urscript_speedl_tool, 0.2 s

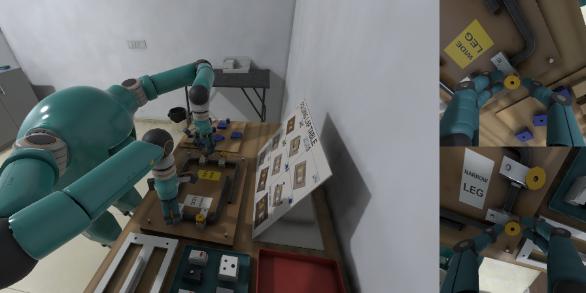R -152 500 422, 0 100 0, 22 0 -98, 31, tips 0 -25 146, 12 23 147, -12 24 146. L -82 500 735, 0 100 0, -64 0 77, 31, tips 0 25 146, 12 -24 147, -12 -23 147. Base. Camera 563, -2 55 83, 100 4 0

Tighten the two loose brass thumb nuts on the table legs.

speedl(in_tool([-0.001, -0.001, 0.001, 0.01, -0.01, -2.21]), a=5) # right
rq_move(192) # right
set_thumb([0.000, 0.000, 0.000]) # right
set_index([0.000, 0.000, 0.000]) # right
set_middle([0.000, 0.000, 0.000]) # right
speedl(in_tool([0.000, 0.001, 0.000, 0.00, 0.00, -2.24]), a=5) # left
rq_move(191) # left
set_thumb([0.000, 0.000, 0.000]) # left
set_index([0.000, 0.000, 0.000]) # left
set_middle([0.000, 0.000, 0.000]) # left
set_base([0.000, 0.000, 0.00])
